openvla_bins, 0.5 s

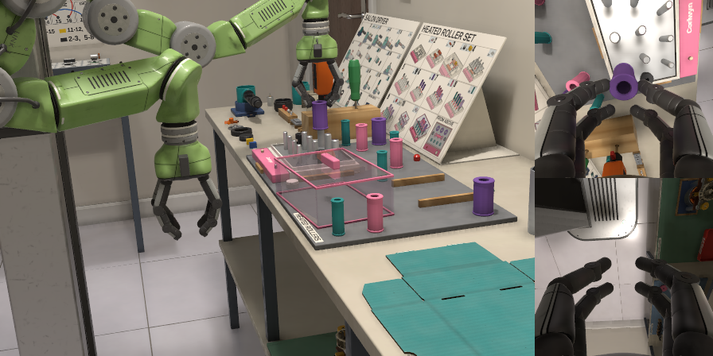R -132 82 1240, 7 96 29, 98 -11 15, 29, tips 19 -22 147, 18 22 146, -18 22 147, -18 -22 146. L 118 -179 1677, 6 95 29, -100 5 7, 31, tips 18 23 147, 18 -24 147, -18 -19 145, -18 16 145. Base. Camera 1245, -6 -95 -29

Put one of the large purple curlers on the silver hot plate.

128 128 128 128 128 128 58 128 128 128 128 128 128 128 128 128 128 128 128 130 157 136 128 128 128 32 128 130 128 128 125 129 128 125 128 128 131 129 128 128 128
